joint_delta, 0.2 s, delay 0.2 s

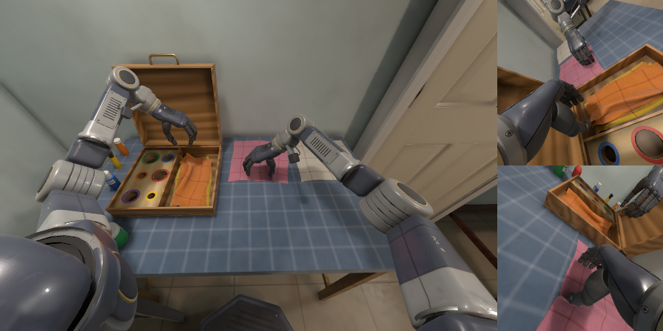R joints -1 76 -69 40 101 -75 -68, 561 91 22, -1 3 -100, -19 98 3, 69, tips 15 5 124, 21 88 125, 4 88 125, -13 89 122, -28 91 109. L joints 53 80 -53 50 94 -101 -72, 549 383 128, 0 0 -100, -34 94 0, 41, tips 15 -19 125, 21 -75 125, 4 -75 125, -13 -76 121, -27 -77 110. Torso joints 471. Base. Head 14 46. Camera 113 22 533, 67 17 -72, 25 -97 0

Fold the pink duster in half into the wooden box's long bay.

R498500495505493501509496t500502500i500498500m500498500r500498500l500498501 L500500500500500500500499t500500500i500500500m500500500r500500500l500500500 B500500500
